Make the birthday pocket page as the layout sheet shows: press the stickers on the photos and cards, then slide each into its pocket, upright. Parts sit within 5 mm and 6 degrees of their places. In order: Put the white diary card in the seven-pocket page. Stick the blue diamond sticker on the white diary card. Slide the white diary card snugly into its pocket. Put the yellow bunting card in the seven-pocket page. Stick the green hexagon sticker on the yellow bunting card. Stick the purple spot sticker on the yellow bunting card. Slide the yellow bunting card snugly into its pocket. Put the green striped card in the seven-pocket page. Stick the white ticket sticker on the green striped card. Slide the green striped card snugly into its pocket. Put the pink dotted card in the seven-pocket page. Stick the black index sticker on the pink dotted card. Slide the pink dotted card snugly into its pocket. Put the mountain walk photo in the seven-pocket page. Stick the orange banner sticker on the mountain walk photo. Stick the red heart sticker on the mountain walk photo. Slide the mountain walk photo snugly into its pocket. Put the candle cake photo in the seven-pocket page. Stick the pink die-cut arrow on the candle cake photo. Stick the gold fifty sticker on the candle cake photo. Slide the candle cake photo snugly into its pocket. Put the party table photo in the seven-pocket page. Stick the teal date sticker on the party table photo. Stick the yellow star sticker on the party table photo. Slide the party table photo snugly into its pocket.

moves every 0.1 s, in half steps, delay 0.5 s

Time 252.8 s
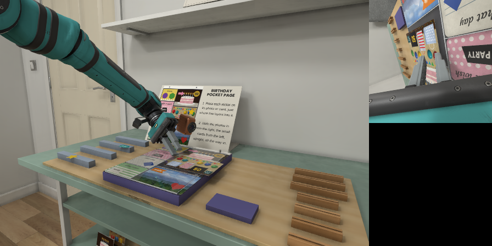C511 R495557425550561438443577530018

R455466531520512502500
R451468528531520502500
R455472522540524502500
R457472521545528502500
R457472521547528503500
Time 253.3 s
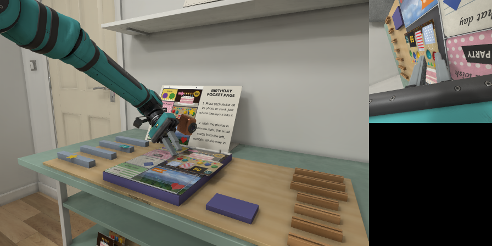C511 R495557426548562439442575531018

R458474523545530504503
R458474523547528503500
R456478524545528504500
R454486524547528503500
